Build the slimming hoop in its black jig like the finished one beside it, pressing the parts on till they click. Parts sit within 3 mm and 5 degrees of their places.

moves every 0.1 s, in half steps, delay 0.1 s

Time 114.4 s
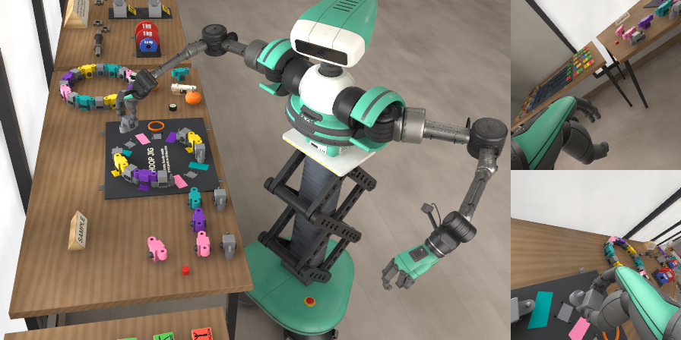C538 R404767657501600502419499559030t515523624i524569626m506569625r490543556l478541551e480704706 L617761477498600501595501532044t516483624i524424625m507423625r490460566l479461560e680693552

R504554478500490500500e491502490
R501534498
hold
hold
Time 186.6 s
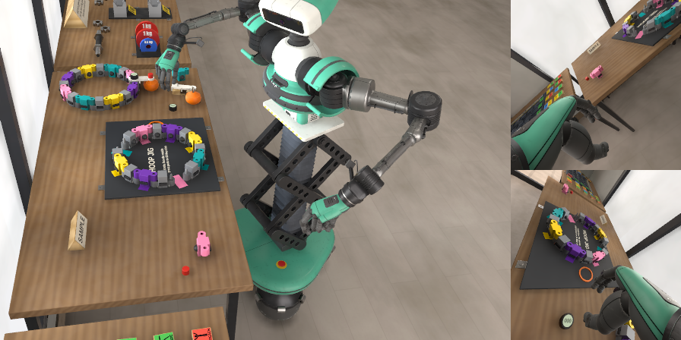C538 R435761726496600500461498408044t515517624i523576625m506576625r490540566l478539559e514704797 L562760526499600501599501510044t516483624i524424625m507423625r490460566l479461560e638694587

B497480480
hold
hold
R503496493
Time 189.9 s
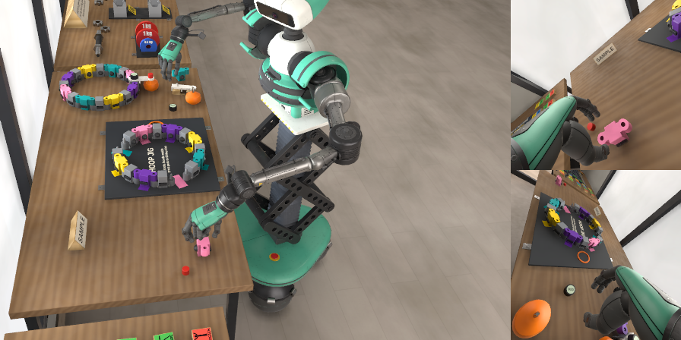C538 R435761738496600500456499410044t515517624i523576625m506576625r490540566l478539559e516704804 L485773521500600500597500522052t515487624i524420625m507420625r490460566l479461560e584711560

L505548519
L501540509
L500528504
hold
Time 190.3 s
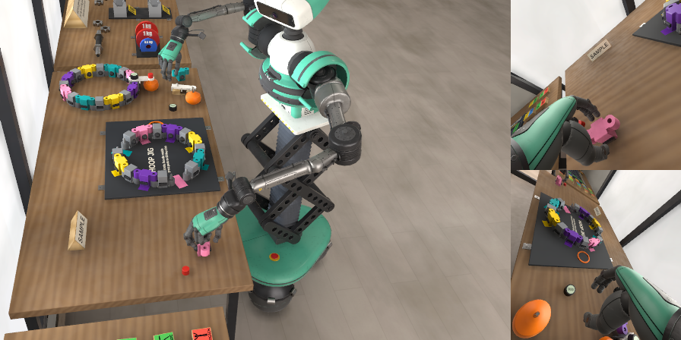C538 R435761738496600500456499410044t515517624i523576625m506576625r490540566l478539559e516704804 L486783524500600500597500522053t515487624i524420625m507420625r490460566l479461560e584712560

L502500501498498499500
Lt500497500i500503500m500503500
L500498500500500500500t500491500i500509500m500509500
Lt500488500i500512500m500512500
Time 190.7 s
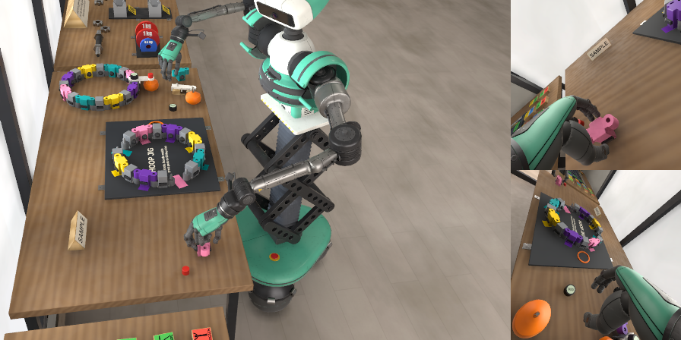C538 R435761739496600500456499410044t515517624i523576625m506576625r490540566l478539559e516704804 L486783525500600500597500523049t515485624i524421625m507421625r490460566l479461560e584712560

L500500500t500489500i499512500m500513500
Lt500490500i499512500m500513500
Lt500497499i499501499m499501499l500500499
Lt501486496i499503498m499503497r500500498l500500498
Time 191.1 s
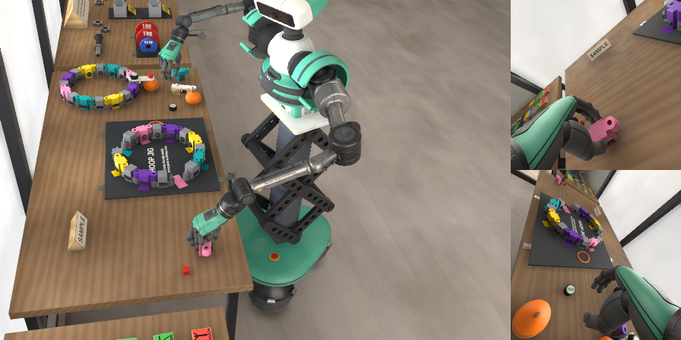C538 R435761739496600500456499410044t515517624i523576625m506576625r490540566l478539559e516704804 L486783524500600500597500523032t515479625i524432626m507432627r490460566l479461560e584712560

Lt502477493i499507497m499507495r500500497l501500497
Lt502478494i499510498m500510496r500500497
Lt502478494i499513497m500513496r500500497l501500497
Lr500500497
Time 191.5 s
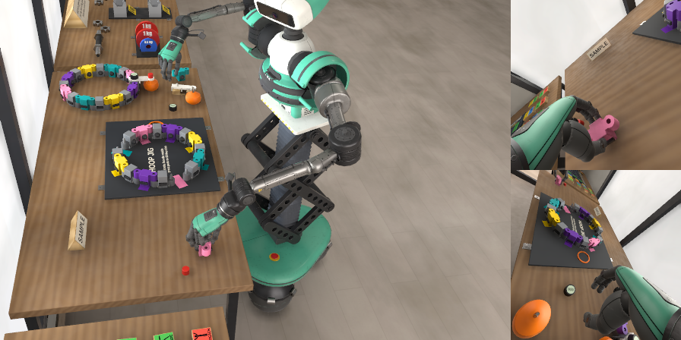C538 R435761738496600500456499410044t515517624i523576625m506576625r490540566l478539559e516704804 L486783524500600500597500523031t515476624i524430625m507430625r490460563l479461557e584712560

Lm499512496r500500497l500500498
Lr500500497l500500498
L500496500
L500476500r500499498l500499498
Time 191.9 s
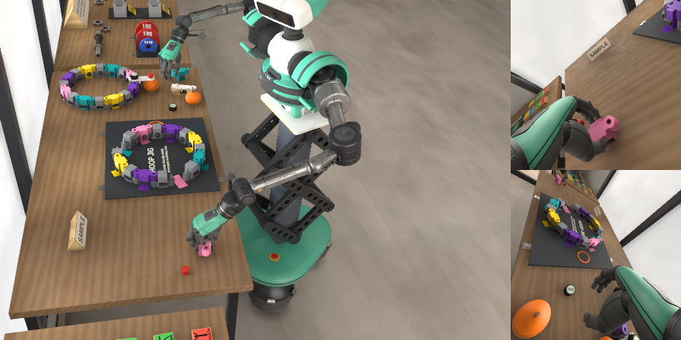C538 R435761738496600500456499410044t515517624i523576625m506576625r490540566l478539559e516704804 L486783524500600500597500523031t515476624i524431625m506431625r490460559l479461554e584712560

L499448504500502500500
L493420519500508500500
L483410543500518500500r500499499l500499499
L473430575500532500500
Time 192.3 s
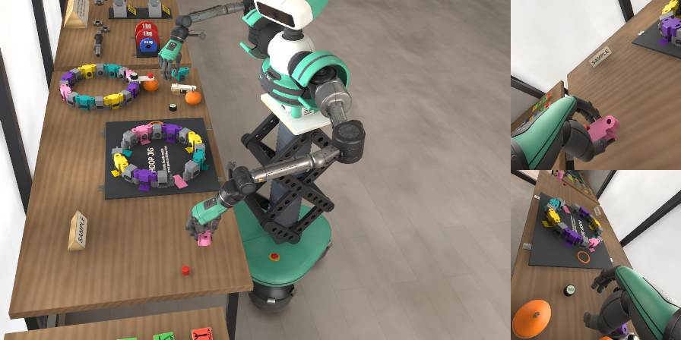C538 R435761738496600500456499410044t515517624i523576625m506576625r490540566l478539559e516704804 L485771527500600500598500519031t515476624i524431625m506431625r490459558l479460552e586710560

L462464601500544500500
L457488614500550500500r499499499l500499499
L456496618500550500500e463506496
L455500620500550500500e458504497
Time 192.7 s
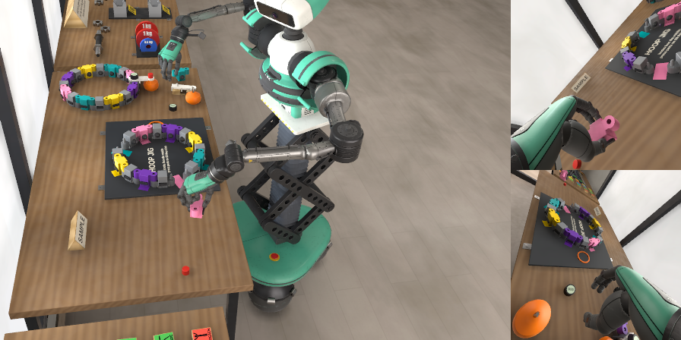C538 R435761739496600500456499410044t515517624i523576625m506576625r490540566l478539559e516704804 L477764548500600499599500487031t515476624i524431625m506431625r490458556l478458551e584709560

L456498618502552501500
L456500618502552501500
L456500618500550500500
L456500618500550500500
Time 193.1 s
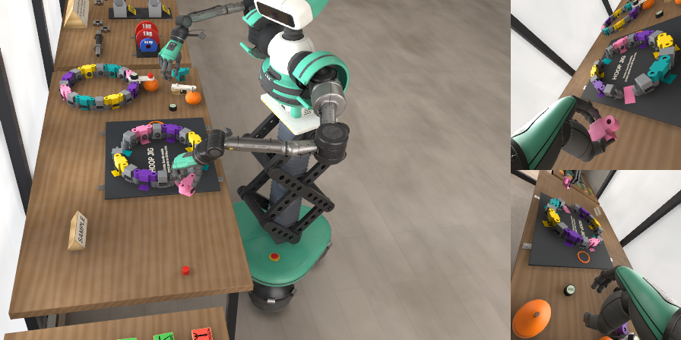C538 R435761738496600500456499410044t515517624i523576625m506576625r490540566l478539559e516704804 L468764573499600499588500452031t515476624i524431625m506431625r490458556l478458551e573711560

L457500616500550500500
L457508614502548501500e417512519
L461518605502544501500
L475532570500530500500
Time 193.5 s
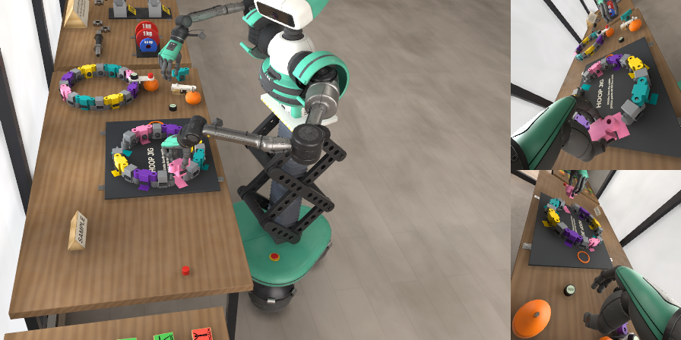C538 R435761738496600500456499410044t515517624i523576625m506576625r490540566l478539559e516704804 L459765598499600500565500424031t515476624i524431625m506431625r490458556l478458551e557715562

L489544534500516500500
L498532510
hold
hold
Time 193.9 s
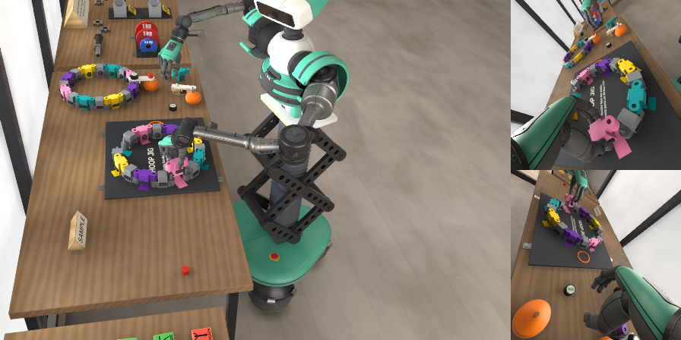C538 R435761738496600500456499410044t515517624i523576625m506576625r490540566l478539559e516704804 L456772605499600500556500417031t515476624i524431625m506431625r490458556l478458551e549719566

hold
hold
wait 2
L503500497
L506502496
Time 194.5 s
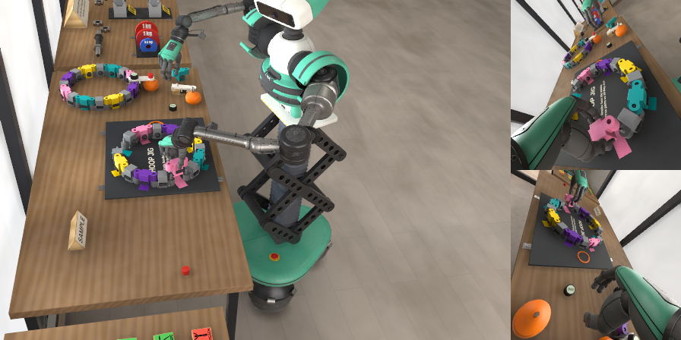C538 R435761738496600500456499410044t515517624i523576625m506576625r490540566l478539559e516704804 L456772605499600500556500417031t515476624i524431625m506431625r490458556l478458551e549719566

L509502495503500499500
L506504496
L503512497501500498500
L503518499
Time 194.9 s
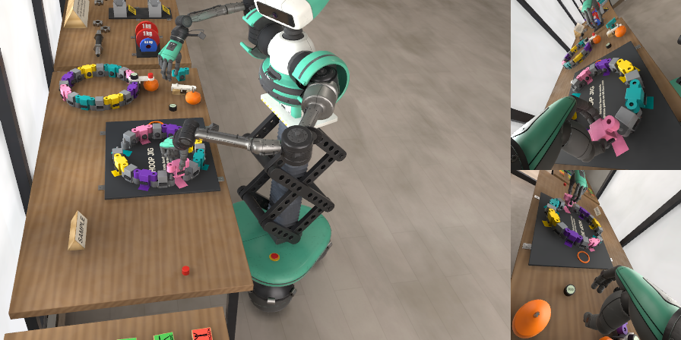C538 R435761738496600500456499410044t515517624i523576625m506576625r490540566l478539559e516704804 L458772604500600501556501417031t515476624i524431625m506431625r490458556l478458551e550719565

L500522500
L500520500
L500514500
hold
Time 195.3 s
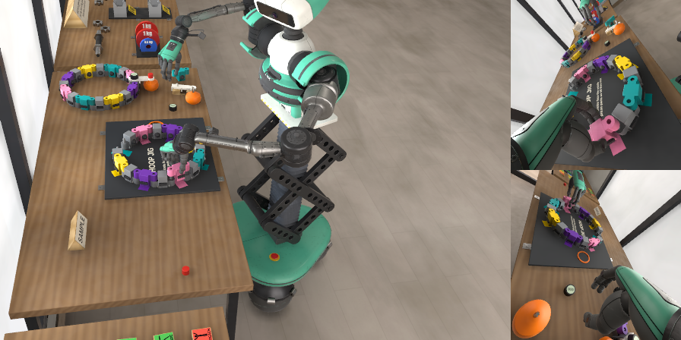C538 R435761739496600500456499410044t515517624i523576625m506576625r490540566l478539559e516704804 L458777604500600501556501417031t515476624i524431625m506431625r490458556l478458551e550721566

hold
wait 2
L500506500t502474492i498514496m500514495r500499500
L500516500t502467488i498517494m499517493
L498520499t503466488i498518495
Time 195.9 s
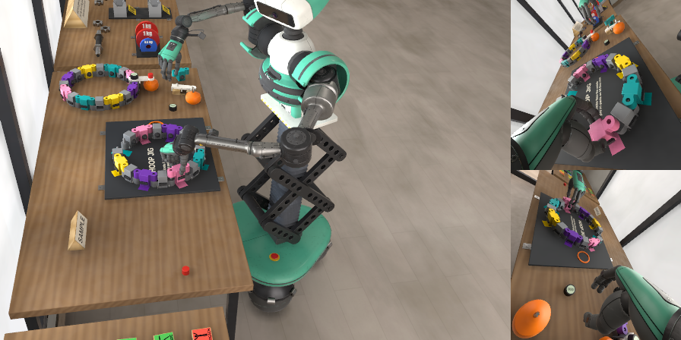C538 R435761739496600500456499410044t515517624i523576625m506576625r490540566l478539559e516704804 L458778604500600501556501417031t515476624i524431625m506431625r490458556l478458551e550721566

L495520496t503465487i498518495m499518493
L492520493
L488526491
L487534489
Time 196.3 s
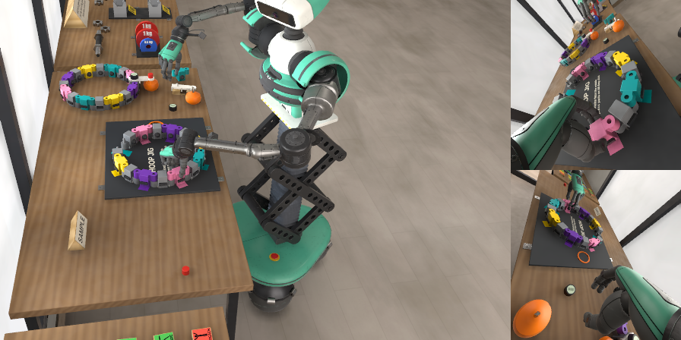C538 R435760739496600500456498410044t515517624i523576625m506576625r490540566l478539559e516704804 L457781604500600501556501417030t516476624i525431625m507432625r490457556l478458551e549723567

L484540485t502465487
hold
hold
hold
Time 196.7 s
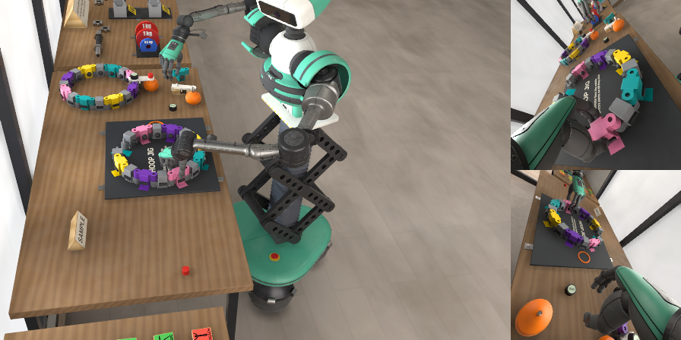C538 R436760739496600500456498410044t515517624i523576625m506576625r490540566l478539559e516704804 L456782603500600502556501417030t519477624i525432625m507433625r490457556l478458551e548724568

L494516493e501496496
L499502497t499473491i497514496m499513495
L498500499500500500500t500491498i499505499m500505499
Lt501500500i501500500m501500500
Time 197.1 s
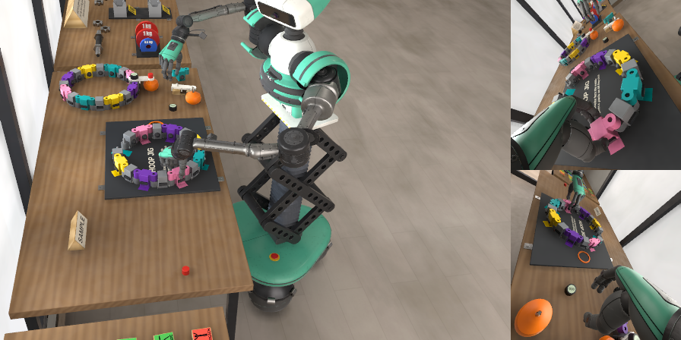C538 R435761739496600500456498410044t515517624i523576625m506576625r490540566l478539559e516705804 L457781603500600501556501417030t519477624i525432625m507432625r490457556l478458551e548723567

Lt500501500i501499500m500499500
Lt500501500i500498500m499498500
Lt499501500i500497500m499498500
Lt499504500i499494500m500494500r500501501l500501501
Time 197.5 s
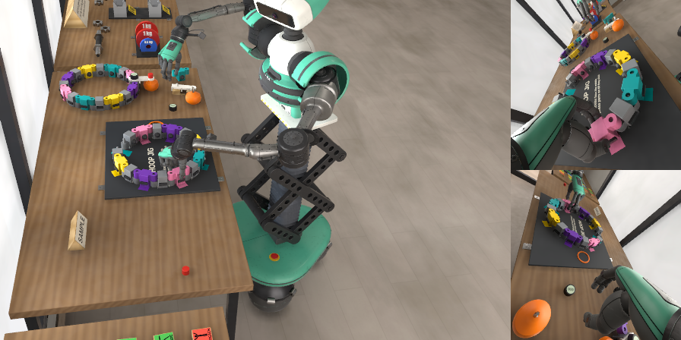C538 R435760739496600500456498410044t515517624i523576625m506576625r490540566l478539559e516705804 L456781603500600501555501417035t520480624i526430625m507431625r490457556l478458551e548722567

Lt497505500m500494500r500502504l500500503
Lt497502500i499496500l500501504
Lt497500500i499499500m499498500r500502504l501503504
R502502501t500497500i500503500m500503500 L500496500r500501505l501502504
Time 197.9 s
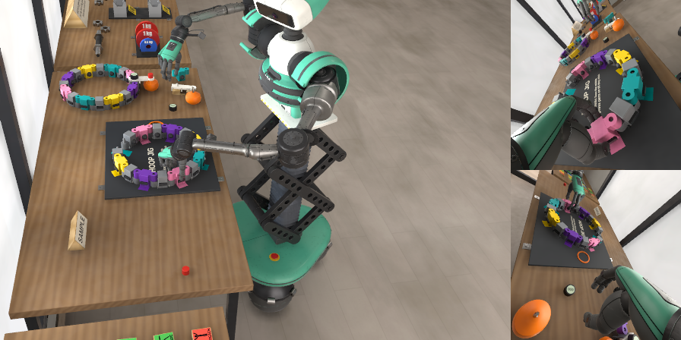C538 R435761739496600500456499410044t515517624i523576625m506576625r490540566l478539559e516705804 L456782603500600501555501417045t517484624i525424625m507424625r490459560l478459554e548722567

R516512502500496500500t500492500i500509500m500509500 L500474500i499500500l501501504
R533524504501490498500t500487500i500514500m500514500 L500446500r500499503
R552538510500486496500t500484500i500516500m500516500 L502414501r500500502
R562546511500484496500t500487500i500512500m500512500 L502398501
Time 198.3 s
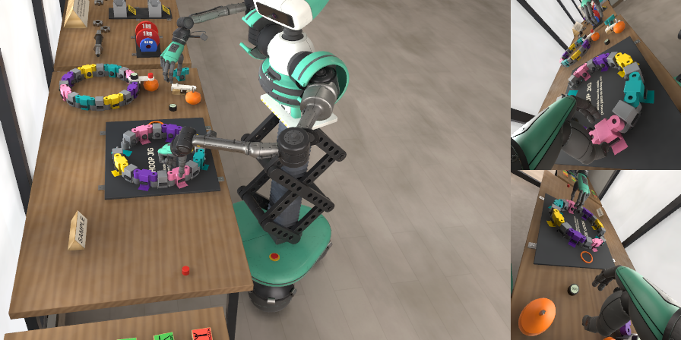C538 R439764739497600500461499408066t515507624i523588626m506588625r490540566l478539559e520705804 L456774603500600501555501417045t516483624i524424625m506424625r490460565l479461559e549719566

R555542509500486496500m500507500 L502410501r500500501e500464494
R539530505499490497500 L500434500e500470496
R521516502501494498500 L500466500
L500490500
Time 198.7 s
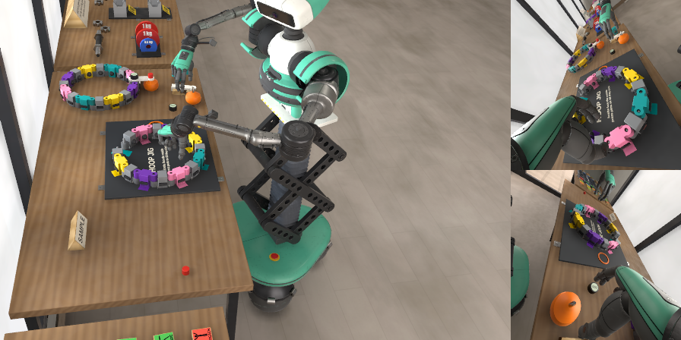C538 R449772741499600500468500405085t515497624i524597626m506597625r490540566l478539559e525704804 L456758603500600501556501417045t516483624i524424625m506424625r490460566l479461559e549714565

hold
hold
hold
hold
hold
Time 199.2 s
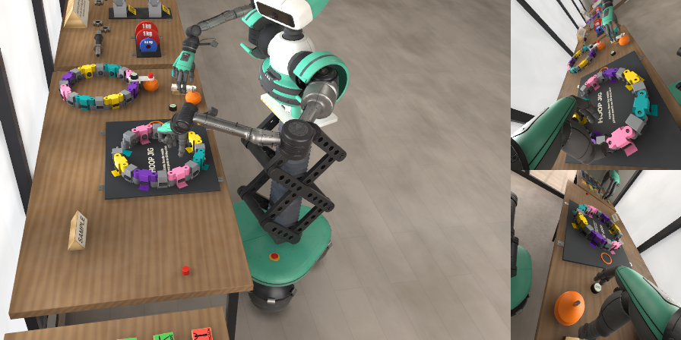C538 R450772741500600500469500405086t515496624i524597626m506597625r490540566l478539559e525704804 L456757603500600501556501417045t516483624i524424625m506424625r490460566l479461559e549713565

R516522502
R532546506498500499500
R534554507e520506499
R524550505
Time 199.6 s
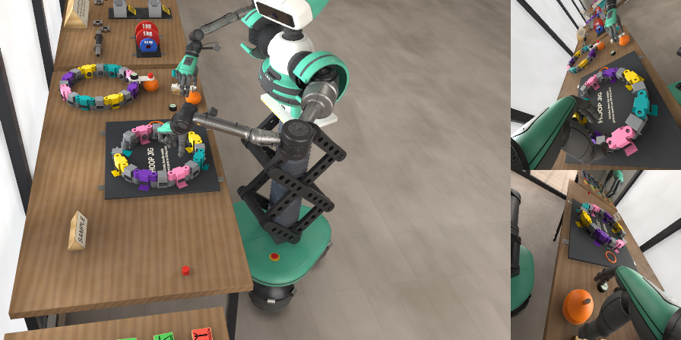C538 R454779742500600500469500405086t515496624i523597626m506597625r490540566l478539559e527704804 L456757603500600501556501417045t516483624i524424625m506424625r490460566l479461559e548713565

R510544502
R504540501
R502524501
R502508501
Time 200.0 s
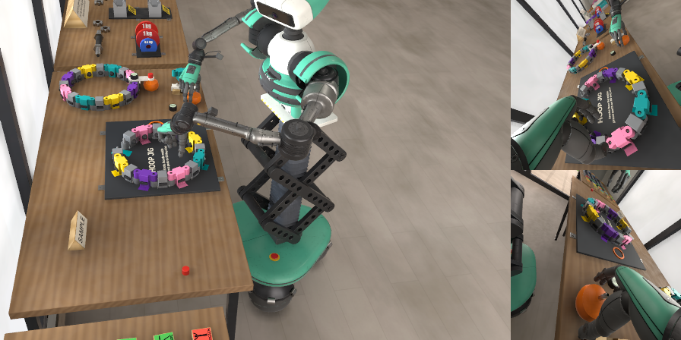C538 R456788742500600500470500405086t515496624i523597626m506597625r490540566l478539559e527705804 L456757603500600501556501417045t516483624i524424625m506424625r490460566l479461559e549713565

hold
Rt500503500i500498500m500497500
Rt500509500i500493500m500491500
Rt500512500i500489500m500488500
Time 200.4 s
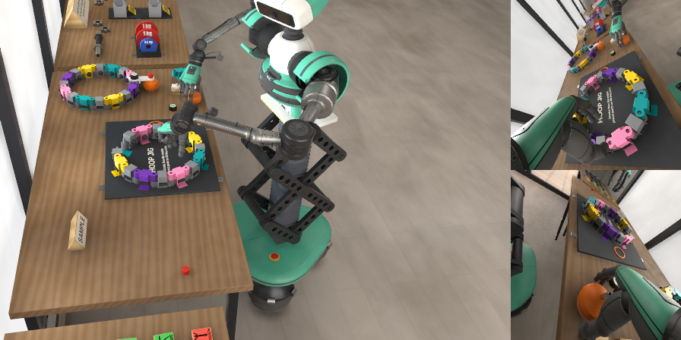C538 R456788742500600500470500405078t515500624i523594626m506593625r490540566l478539559e526705804 L456757603500600501556501417045t516483624i524424625m506424625r490460566l479461559e549713565

Rt500512500i500490500m500488500
Rt500511500i500490500m500488500
Rt500498500i500489500
Rt501505500i500500499m500498500
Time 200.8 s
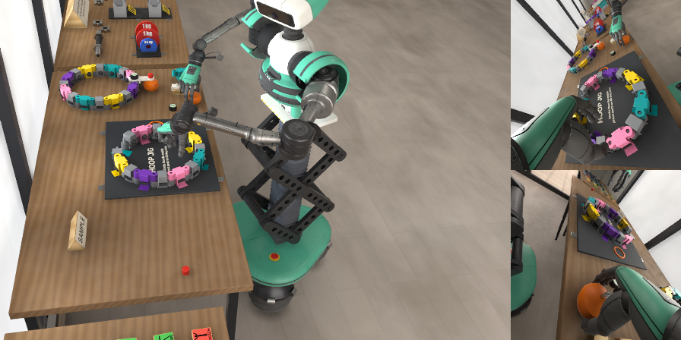C538 R456788742500600500470500405061t515508624i524584626m506583626r490540566l478539559e526705804 L456757603500600501556501417045t516483624i524424625m506424625r490460566l479461559e549713565

R500500500t501519499i499497500m500495499r500500498l501500498
Rt502532496i499493499m500491498r500500497
Rt502531495i499488499m500487497l501500497
Rt501530494i499484498m500483496r500500497
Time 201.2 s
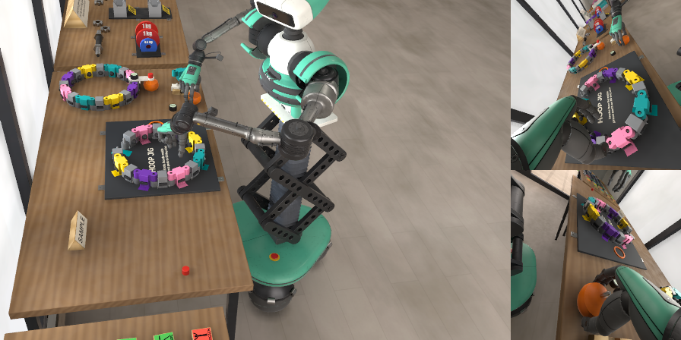C538 R456788742500600500470500405058t516511624i524584625m506584625r490540563l479539557e526705804 L456757603500600501556501417045t516483624i524424625m506424625r490460566l479461559e549713565

Rr500500497l500500498
Rr500500497l500500498
Rr500500497l500501498
hold
R500494500r500501497l500501498
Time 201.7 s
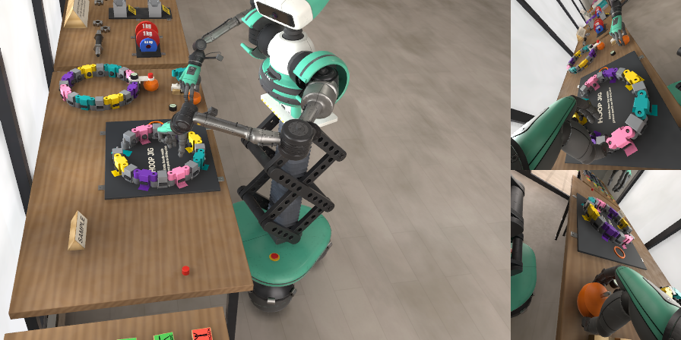C538 R456788742500600500470500405058t515510624i524583625m506583625r491540559l479540554e526705804 L456757603500600501556501417045t516483624i524424625m506424625r490460566l479461559e549713565

R500476500
R499454497
R493426484500504500500t502530495i498486499r499501499l500501499
R485410468500510500500e504494500
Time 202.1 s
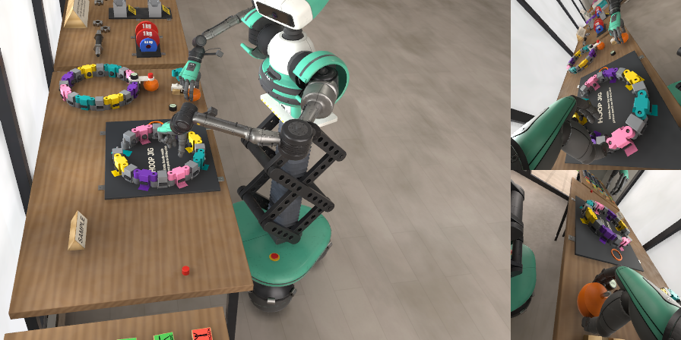C538 R456782742500600500469500405058t515510624i524583625m506583625r491541557l479541552e528704804 L456757603500600501556501417045t516483624i524424625m506424625r490460566l479461559e549713565

R468426440500518500500e466500499
R450456418500526500500r500501499l500500499
R444482403499530497500
R441494399498530499500
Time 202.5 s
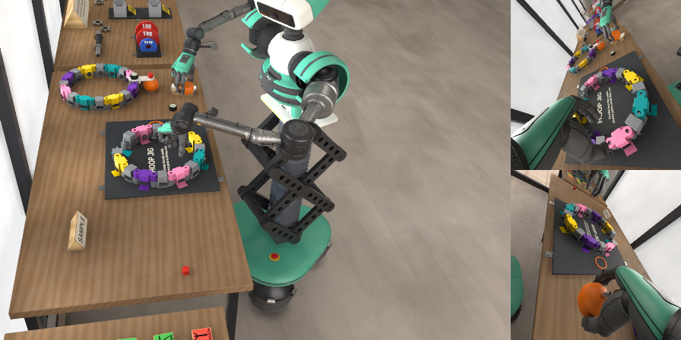C538 R448769728500600500456500410058t515510624i524584625m506583625r490542556l478542551e521703804 L457757603500600501556501417045t516483624i524424625m506424625r490460566l479461559e549713565

R441498398499530502500
R443498398499532502500
R441498398497532501500
R441502399497532501500
